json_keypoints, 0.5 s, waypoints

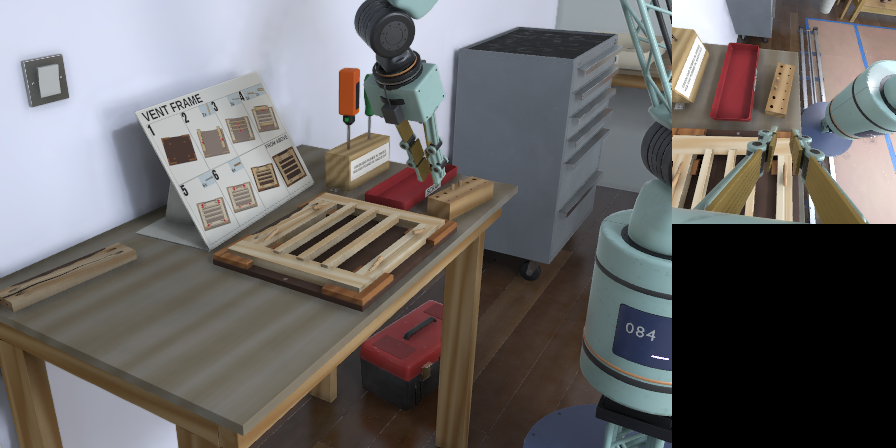R 209 -454 142, -44 8 -89, 11 99 4, 25. Camera 1458 133 627, -77 -50 -40, -54 84 -1
{"arm": {"points": [262.5, -463.6, 249.2, 206.9, -475.9, 141.2, 211.7, -431.6, 142.9]}}

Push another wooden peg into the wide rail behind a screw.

{"arm": {"points": [181.6, -496.7, 198.8, 77.5, -493.5, 135.2, 88.1, -450.1, 135.8]}}
